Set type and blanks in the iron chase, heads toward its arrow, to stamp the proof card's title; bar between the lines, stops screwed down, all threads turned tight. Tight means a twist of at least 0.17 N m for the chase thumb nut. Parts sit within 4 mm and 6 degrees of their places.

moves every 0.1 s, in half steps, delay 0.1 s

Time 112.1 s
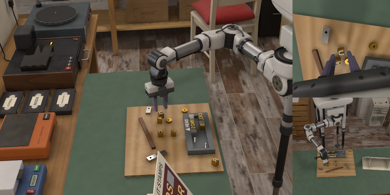C533 R503773649500600500594500534032e581715691

R500506500
hold
R500502500
hold
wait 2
R502510500
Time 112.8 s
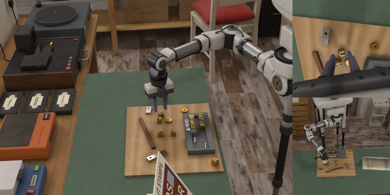C533 R503774649500600500594500533032e581715691

R502522500500500502500
R502528500
R502526500
R500518500
R500510500
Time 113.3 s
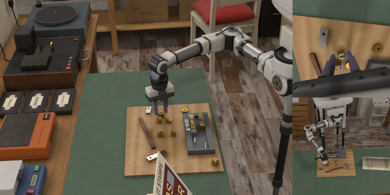C533 R503779649500600500594500533032e582718691

R500504500
hold
R500500500500500500468
hold
hold
hold
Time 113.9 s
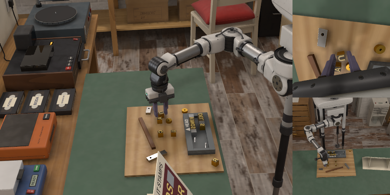C533 R503780649500600500594500533027e582718691

hold
hold
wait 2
R500488500
R500474500
R500458500
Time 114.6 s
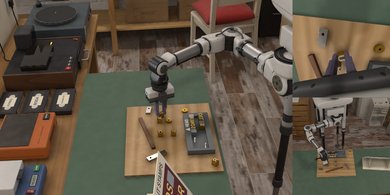C533 R503777649500600500594500533020e582717691

R502450500500496500500
R508454494498484500500
R516464486500466500500
R532478472500436500500
R544484462500412500500e512508506
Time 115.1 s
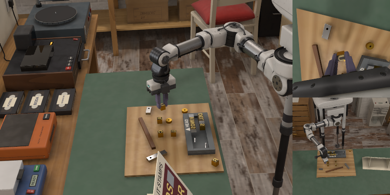C533 R506768646499600500583501555020e583712692

R550492457500398498500e514510508
R552498457500394498500e514512508
R555500455500394498500
R555500455498394500500
R553498455498392500500
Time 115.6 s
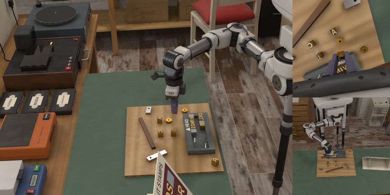C533 R520767634500600500506500600020e587715694

R552500457500392498500
R552500457500394498500
R553500455500394498500e496516500
R555500455498394500500e496520498
R555504455498394500500e494522498
